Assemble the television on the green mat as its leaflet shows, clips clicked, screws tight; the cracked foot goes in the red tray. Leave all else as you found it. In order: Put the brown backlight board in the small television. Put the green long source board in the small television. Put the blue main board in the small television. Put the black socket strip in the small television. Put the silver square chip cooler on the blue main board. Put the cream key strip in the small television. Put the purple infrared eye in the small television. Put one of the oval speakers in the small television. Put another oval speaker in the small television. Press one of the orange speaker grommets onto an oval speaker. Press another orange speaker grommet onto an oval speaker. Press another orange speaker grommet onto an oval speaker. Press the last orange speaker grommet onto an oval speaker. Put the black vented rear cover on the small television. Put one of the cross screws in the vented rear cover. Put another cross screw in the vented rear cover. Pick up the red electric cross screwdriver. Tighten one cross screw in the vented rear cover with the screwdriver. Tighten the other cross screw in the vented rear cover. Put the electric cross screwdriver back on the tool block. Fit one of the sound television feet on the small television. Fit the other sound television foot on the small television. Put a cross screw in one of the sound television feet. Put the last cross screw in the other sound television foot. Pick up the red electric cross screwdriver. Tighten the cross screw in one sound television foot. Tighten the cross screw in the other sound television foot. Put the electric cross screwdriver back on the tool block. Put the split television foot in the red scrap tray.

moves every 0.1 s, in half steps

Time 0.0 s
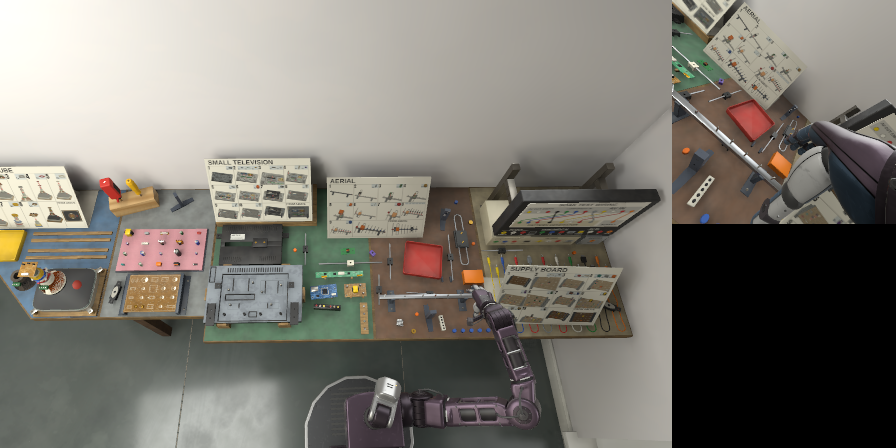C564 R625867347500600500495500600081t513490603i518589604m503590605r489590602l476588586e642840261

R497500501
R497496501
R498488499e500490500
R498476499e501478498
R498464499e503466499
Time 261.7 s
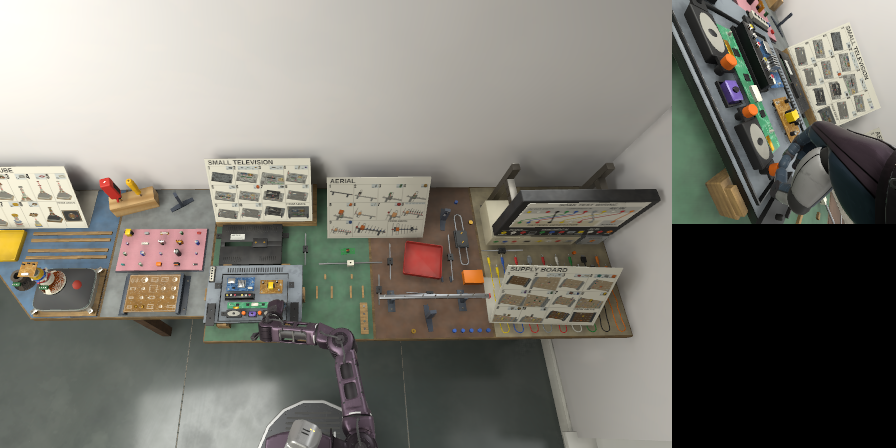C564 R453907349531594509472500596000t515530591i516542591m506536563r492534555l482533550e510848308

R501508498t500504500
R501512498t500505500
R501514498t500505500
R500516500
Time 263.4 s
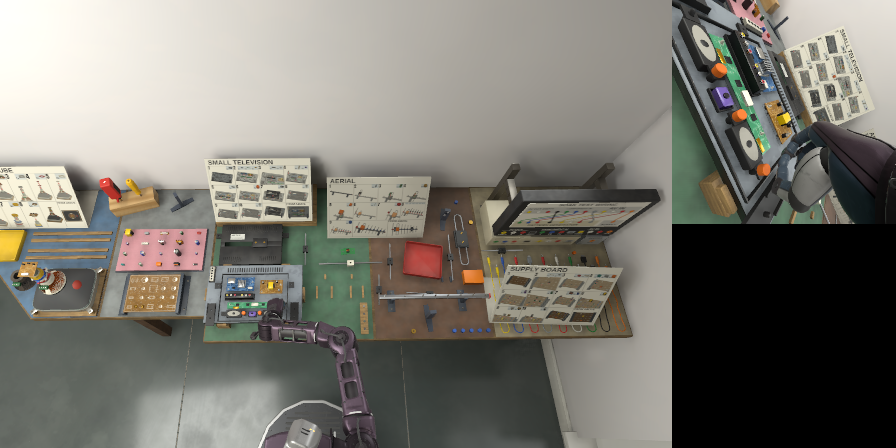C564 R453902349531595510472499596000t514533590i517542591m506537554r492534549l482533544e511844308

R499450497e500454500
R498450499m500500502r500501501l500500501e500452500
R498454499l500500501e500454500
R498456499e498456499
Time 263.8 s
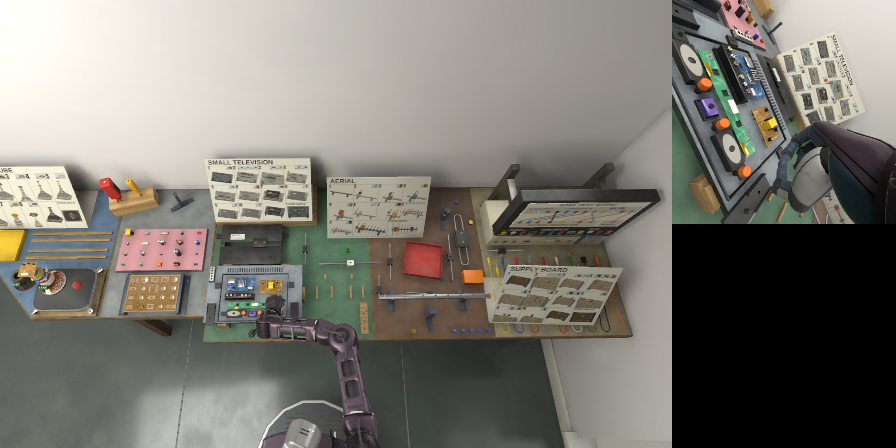C564 R453892349531595510472499596000t514533590i517542591m506537557r492535550l482534545e511834308

R499456497r500500501e498456499
R499452497e500452500
R499452497e500452500
R501454498e500454500
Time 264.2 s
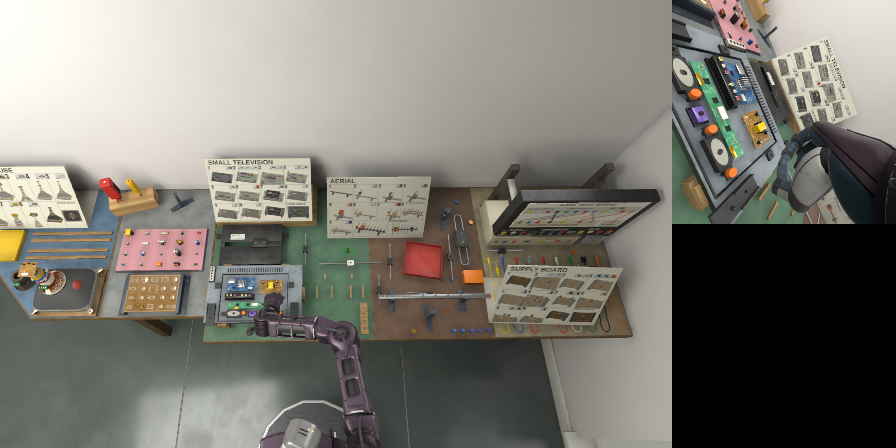C564 R453883349531595510472499596000t514533590i517542591m506537557r492535551l482534546e511826308

R500460500e498456499
R498470499e496464498
hold
hold
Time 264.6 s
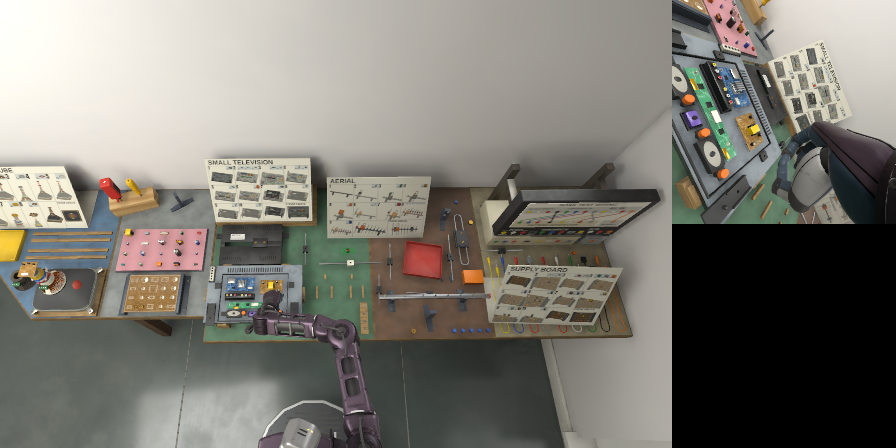C564 R453878349531595510472499596000t514533590i517542591m506537557r492535551l482534546e510819308

hold
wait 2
Rt500501499
R500500496499498502500
R502504496497494501500
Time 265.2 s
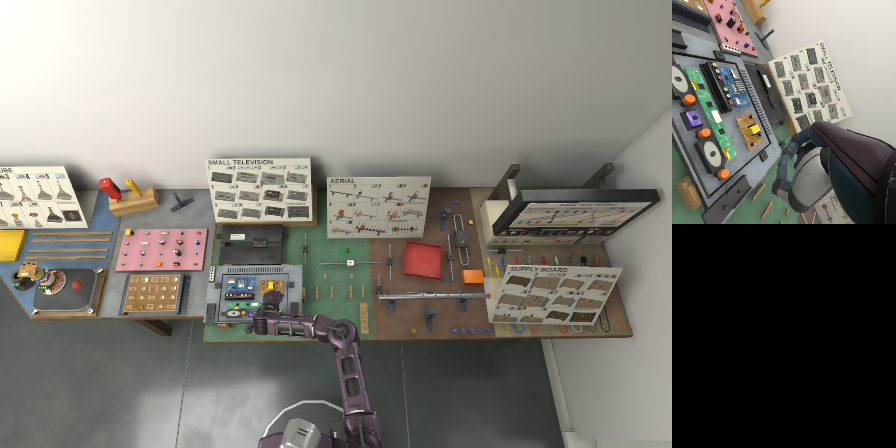C564 R453878349531595510472499596000t514533590i517542591m506537557r492535551l482534546e511819308

R503512495495488502500e520518497
R504518493494480503500e530526495
R507524490495474504500e540538492
R510526489496466507500e551544488
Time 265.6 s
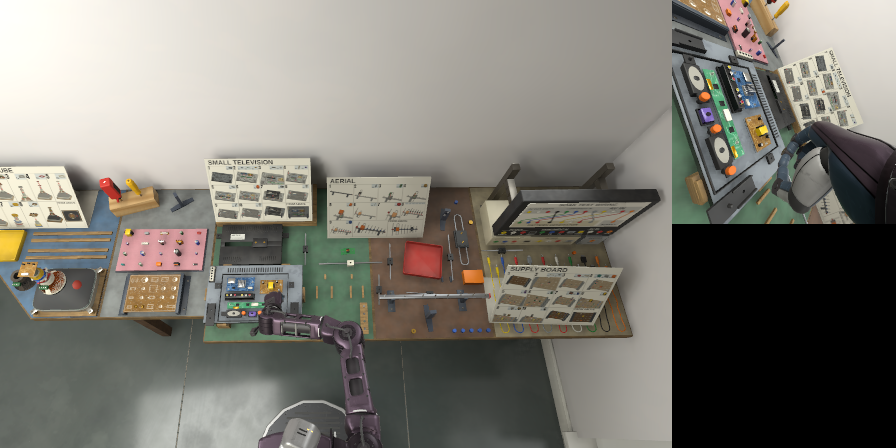C564 R454881348528596510461502592000t514533590i517542590m506537557r492535551l482534546e516823307

R515528488498462508500e561552482
R523526490503456508500t501502500e571556476
R532524490510452507500e580560467
R545522492517450507500e590562457
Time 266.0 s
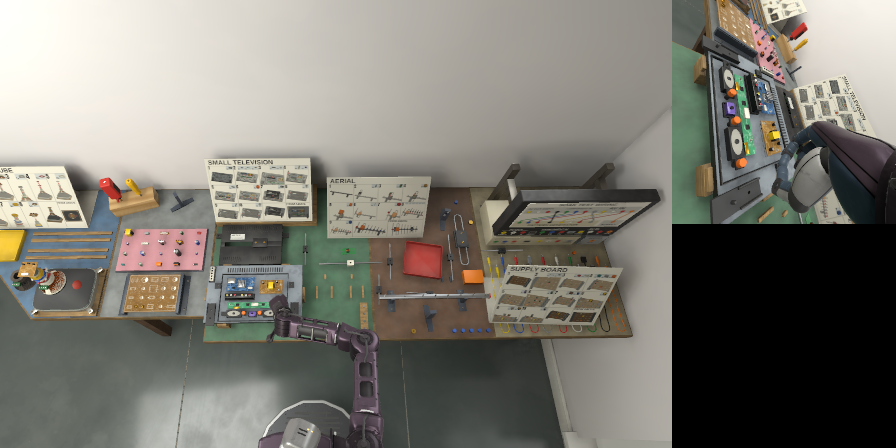C564 R458887347519596518436499577000t514533590i517542591m506537557r492535551l482534546e529834302

R559516495525450504500t500502499e598558445
R579512496533448497500e607554434
R599508493540448489500e613542426
R617508487542450479500e619526420
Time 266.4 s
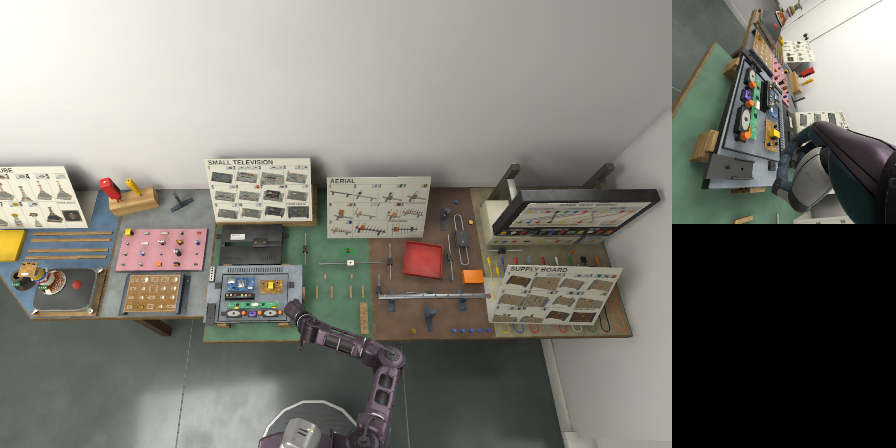C564 R472889346511590542414487549000t514533590i517542591m506537557r492535551l482534546e548844290

R632508476542450472500e620506416
R644510467539450464500e622486413
R652510455533450458500e618466412
R655506445528452454500e613444412
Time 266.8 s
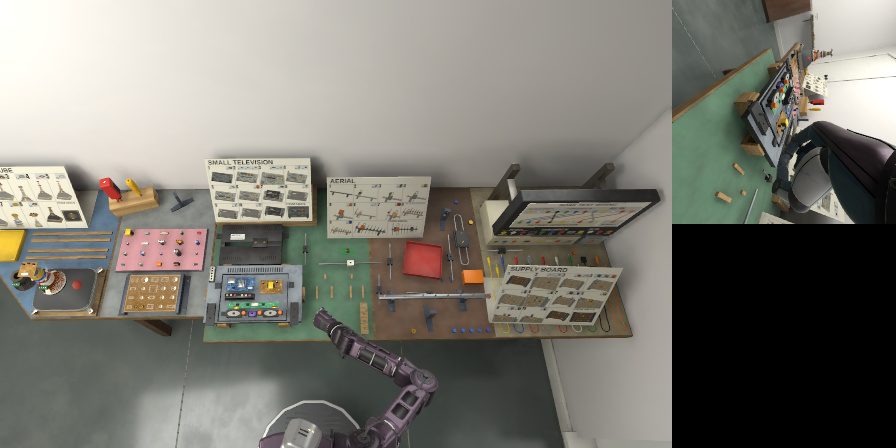C564 R499890341511574567401500516000t514533590i517542591m506537557r492535551l482534546e571842274

R652498437525452452500e604428412
R647486430525454452500e595414409
R642472427527454453500e585400407
R632458424527454453500e570388408
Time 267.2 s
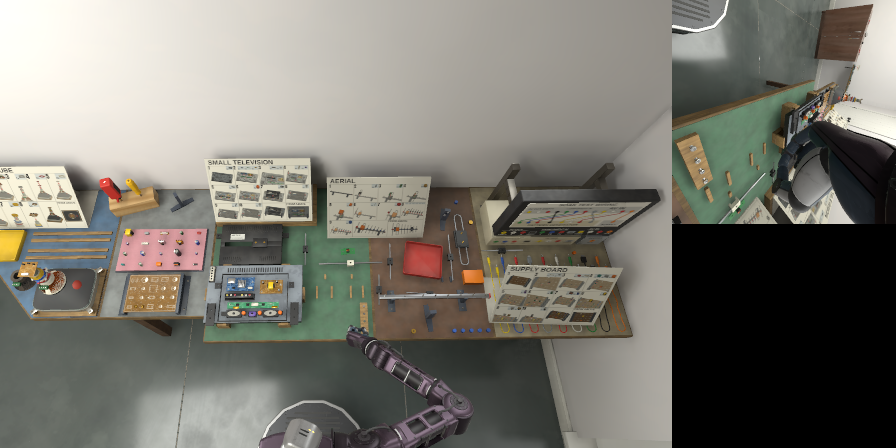C564 R525888330509559580404527491000t514533590i517542591m506537557r492535551l482534546e590827256

R621450423527454453500e555380411
R613446417526456450500
R610456406520456445500
R616480380509452435500
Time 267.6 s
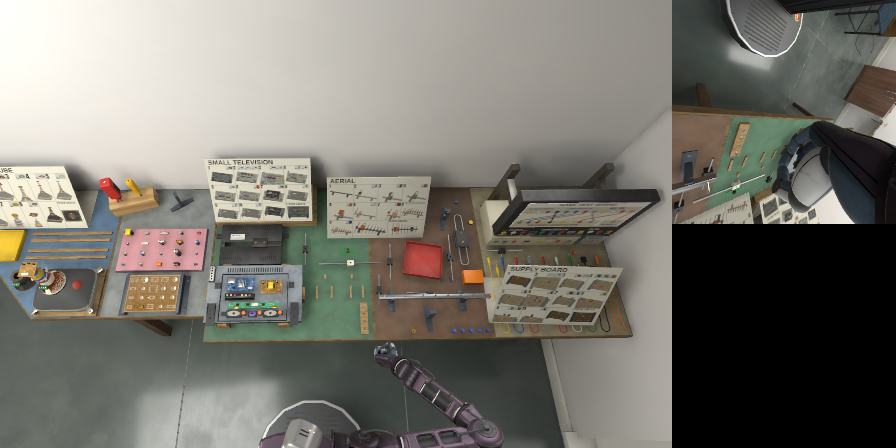C564 R550877312498541591428562470000t514533590i517542591m506537557r492535551l482534546e599803239

R631516340490448420500
R646538301467442411500e482368470
R652538282452440410500e475382496
R647518288444440417500e472402519
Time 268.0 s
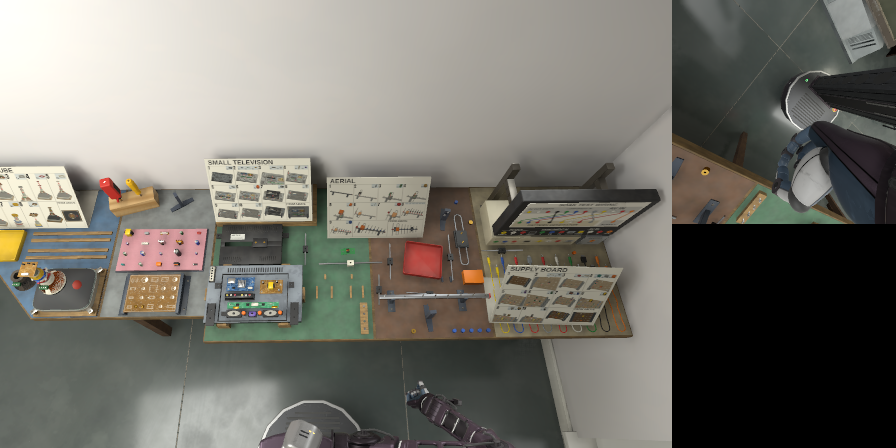C564 R573881282491554584477581446000t514533590i517542591m506537557r492535551l482534546e596778231

R635490306444442426500e472420533
R623464325446442436500e470430545
R607444351449444446500e469440551
R591430376452446454500e470452554
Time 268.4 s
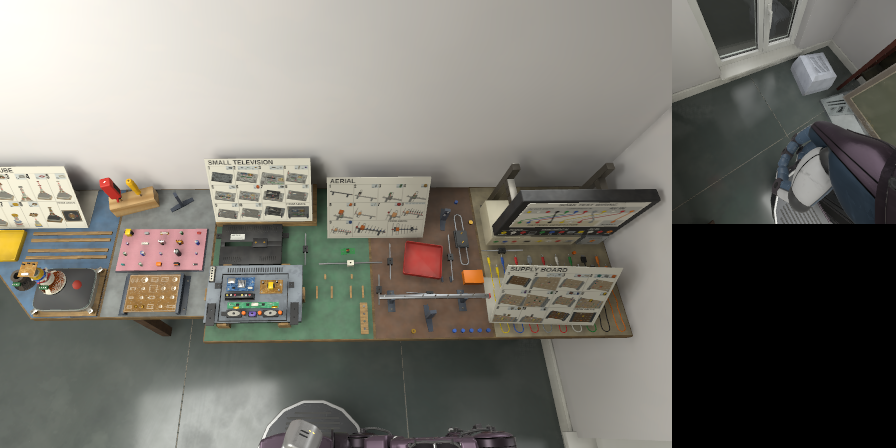C564 R600878242495585553542550424000t514533590i517542591m506537557r492535551l482534546e590763237

R579422399454448463500e470460557
R566422421458450469500e471468555
R552426439461456475500e473476551
R539432455467462481500e476482546
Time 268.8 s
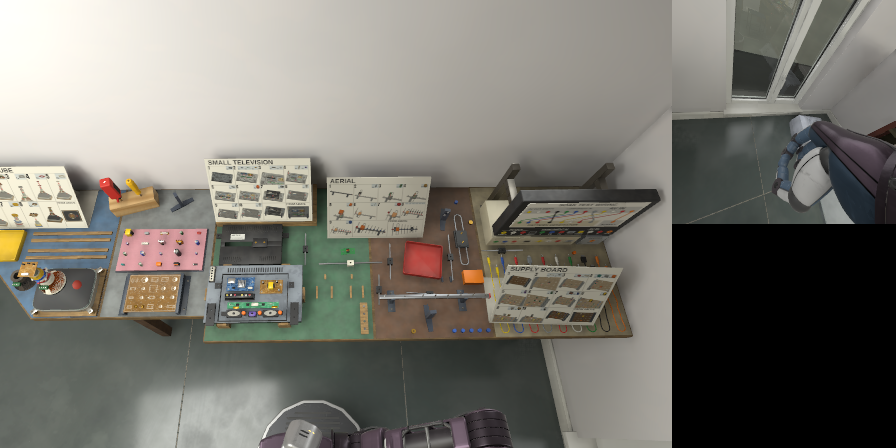C564 R613865225500596529571520433000t514533590i517542591m506537557r492535551l482534546e584756247

R530440468473468486500e481486540
R521454477478474491500e485492533
R515466485483480493500e490496524
R509476491488486496500e492498516
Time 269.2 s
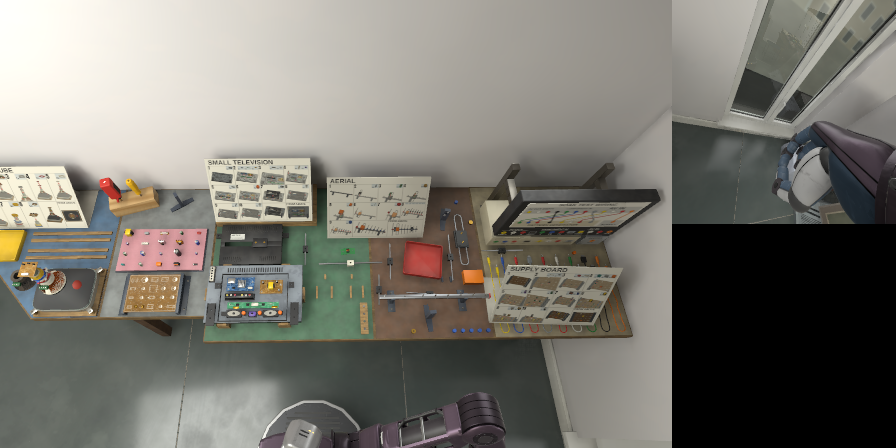C564 R619854218504599511586502449000t514533590i517542591m506537557r492535551l482534546e581754254

hold
R499496497
R498498499
hold
